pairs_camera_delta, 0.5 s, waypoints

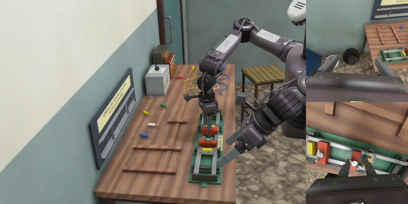R 246 100 1548, 9 90 44, -16 -42 89, 40. L 203 135 950, -58 62 52, 37 -36 85, 110. Base. Camera 854, -9 -90 -44

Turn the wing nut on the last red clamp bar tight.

R: position x=-5 y=-12 z=+27 rotation rx=+0.4 ry=+5.2 rz=+2.6 | L: position x=+0 y=+0 z=+0 | base forward=+0 left=+0 turn_left=+0.0
